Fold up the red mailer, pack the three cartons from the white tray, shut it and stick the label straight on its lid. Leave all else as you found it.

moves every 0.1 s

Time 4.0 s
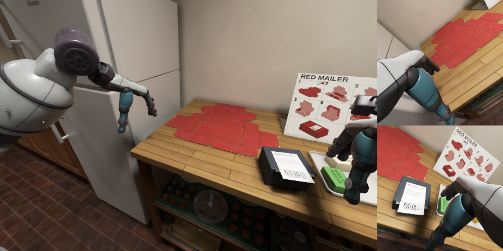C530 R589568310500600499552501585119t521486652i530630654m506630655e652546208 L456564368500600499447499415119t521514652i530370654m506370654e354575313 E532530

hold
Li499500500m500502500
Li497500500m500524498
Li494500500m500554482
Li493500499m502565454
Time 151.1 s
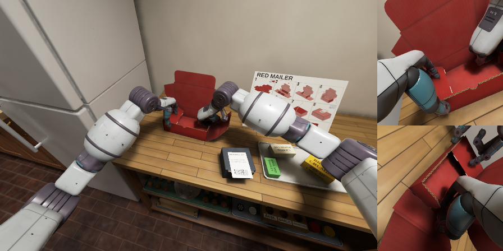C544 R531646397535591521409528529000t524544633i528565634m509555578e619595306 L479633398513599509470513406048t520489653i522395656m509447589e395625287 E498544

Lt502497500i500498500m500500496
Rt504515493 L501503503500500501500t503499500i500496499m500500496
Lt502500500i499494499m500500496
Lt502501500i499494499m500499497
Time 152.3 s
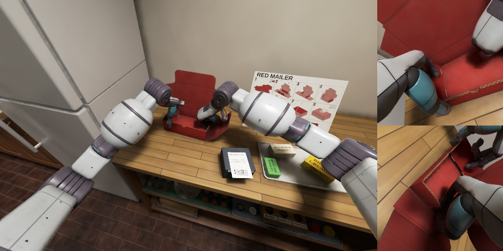C544 R531646397535591521409528530000t524544632i528565634m509555578e619595306 L479636400494600494478493403054t521492653i523389655m509446590e404620298 E498544

Lm500500501
L499502502
L498502502499501500500m500500501
L495502501500507500500t501500501
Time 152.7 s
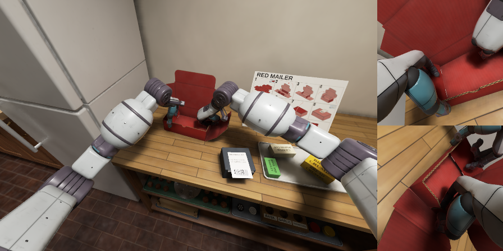C544 R531646397535591521409528530000t524544632i528565634m509555578e619595306 L479636400494600494478493403054t521492653i523389655m509446591e404620298 E498544

L491502501500514500500t500503501i499498500m500500502
L489502501500519500500t500505500i499498500
L488501502500520500500i499498500
L489501503500520500500
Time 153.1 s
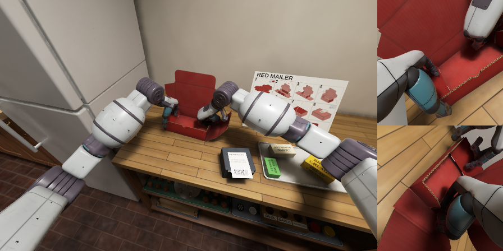C544 R531646397535591521409528530000t524544632i528565634m509555578e619595306 L476636400492600497454494412060t521497653i522386655m509446593e398617297 E498544

L490501504500520500500t500501500
L490501504500520500500t500501500i498500499
L491502504500520500500t500499500
L492502504500518500500t500497500i500502500
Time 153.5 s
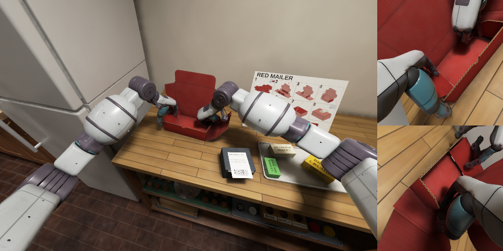C544 R531646397535591521409528530000t524544632i528565634m509555578e619595306 L472637401491600500431494428061t521497653i521385654m509446593e394614297 E498544

L494501505500515500500t500493500i500507501m500500498
L496501505500511500500t500488500i501513501m500501496
L499501505500508500500t500489500i500513501
L500502505500506500500t501487499i501517500m500500496
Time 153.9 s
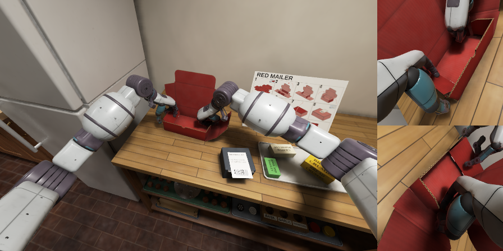C544 R531646397535591521409528530000t524544632i528565634m509555578e619595306 L471637402491600502421494439044t522485653i522393655m509447589e393612299 E498544

L500501505499506500500t500492500i500513500m500500496
L499502505499505500500t499507500i499500499m500499505
L499502505500505500500t500508500i499500499
L500502505500505501500t500506500
